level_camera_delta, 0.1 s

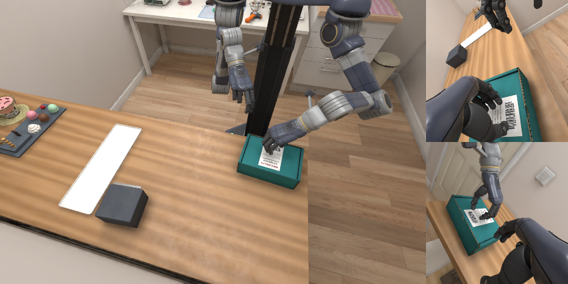R 113 540 574, 5 98 -21, 26 -21 -94, 70, tips 15 4 124, 24 89 126, 6 89 125, -10 41 66, -21 39 60. L 221 608 428, -1 100 0, 100 1 0, 30, tips 15 -24 124, 22 -70 125, 4 -69 125, -12 -70 122, -28 -72 109. Base. Camera 712, -1 81 59, 100 1 0

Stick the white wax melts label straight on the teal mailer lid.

R500500500500500500499t500500500i500500500m500500500l500500500 L503511508500500500501t499500500i500500500m500499500r500500500l500500500 B500500500
